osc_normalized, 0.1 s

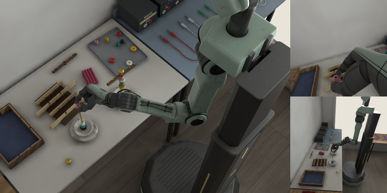R 451 358 248, 35 64 -68, 88 -48 0, 10, tips 20 34 149, 21 75 150, 9 53 81, -13 50 71. Base. Camera -325 785 1726, 35 -38 -85, -71 -70 2

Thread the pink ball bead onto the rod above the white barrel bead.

[0.000, 0.000, -0.052, 0.000, 0.000, 0.000, 1.00, 0.000, 0.000, 0.000, 0.000, 0.000, 0.000, 0.000, 0.000, 0.000, 0.000, 0.000, 0.000, 0.000, 0.000, 0.000]
